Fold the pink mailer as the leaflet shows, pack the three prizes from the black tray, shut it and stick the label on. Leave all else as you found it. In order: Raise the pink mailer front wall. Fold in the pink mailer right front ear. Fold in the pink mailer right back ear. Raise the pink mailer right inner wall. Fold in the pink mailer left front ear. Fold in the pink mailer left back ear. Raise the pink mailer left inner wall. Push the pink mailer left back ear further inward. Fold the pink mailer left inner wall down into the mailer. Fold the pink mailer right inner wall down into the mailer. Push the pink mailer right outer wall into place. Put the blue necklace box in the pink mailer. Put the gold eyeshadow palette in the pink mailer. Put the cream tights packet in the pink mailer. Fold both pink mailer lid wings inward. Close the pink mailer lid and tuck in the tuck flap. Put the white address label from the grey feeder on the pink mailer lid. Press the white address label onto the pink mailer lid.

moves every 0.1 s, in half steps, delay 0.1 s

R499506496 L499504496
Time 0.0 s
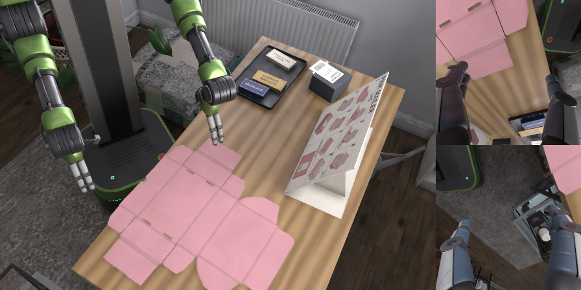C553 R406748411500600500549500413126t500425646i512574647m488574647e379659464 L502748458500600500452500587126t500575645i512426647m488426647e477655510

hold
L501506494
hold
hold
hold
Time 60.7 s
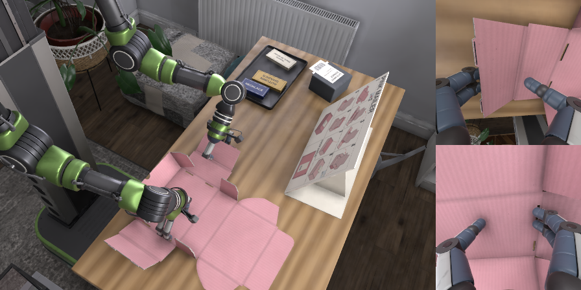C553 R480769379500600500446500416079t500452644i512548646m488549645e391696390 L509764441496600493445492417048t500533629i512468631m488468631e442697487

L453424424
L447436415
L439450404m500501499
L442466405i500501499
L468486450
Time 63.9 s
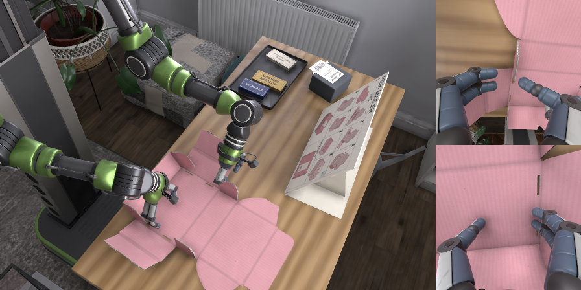C553 R469768388516597484445495417079t500451646i512547646m488547647e367699398 L520753409499600499446499416030t500523628i512476630m488476630e457690471

R494508503 Lt500499500i500501500m500501500
R496506503 L500502500t500503502i500499501m500499501
L498502502
hold
hold
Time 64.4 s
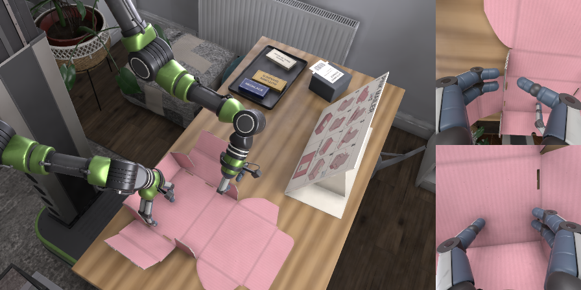C553 R468768389519596481445494417079t500451646i512547646m488547647e363699399 L521754405500600500446500416028t500523629i512478630m488478630e460688468

hold
hold
Rt500501500 L498500502
L497500505
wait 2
L498500500
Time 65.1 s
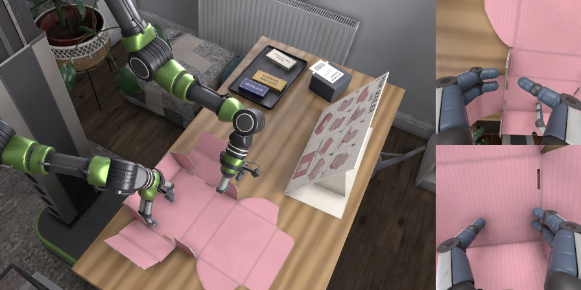C553 R468768389519596481445495417079t500451646i512547646m488547647e363699399 L521754405500600500446500416029t500524629i512478630m488478630e459688468

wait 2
R498506500
R498514500
R498522500
R498530500
R496534501498500502500t500499500
R496536499
Rm500499500
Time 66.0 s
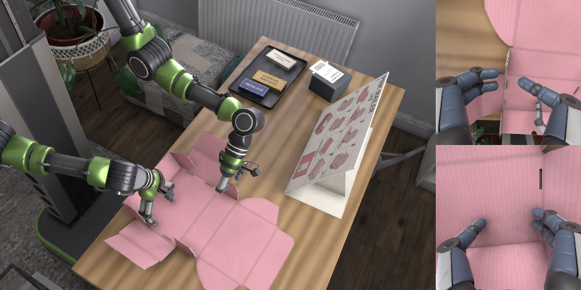C553 R468769390521596482445496417077t500453645i512547646m488548646e364699399 L520754405500600500446500416029t500524629i512478630m488478630e459688468

R493538497t500497501
Rt500496501m500498501
Rt500495502
hold
Rt500495502m500498502
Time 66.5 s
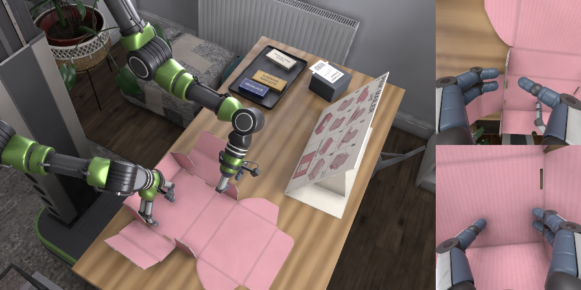C553 R469769390521596482445497416077t500454644i512547646m488549645e364699399 L520754405500600500446500416029t500524629i512478630m488478630e460688468

Rt500494502m500497502
hold
Rm500497502 L502508498t500495500i500505500m500505500
Rt500493501m500497502 L503520495
L503538493500502500500t500495500i500505500
Rt500493501m500497502 L503554495t500498499i500502500
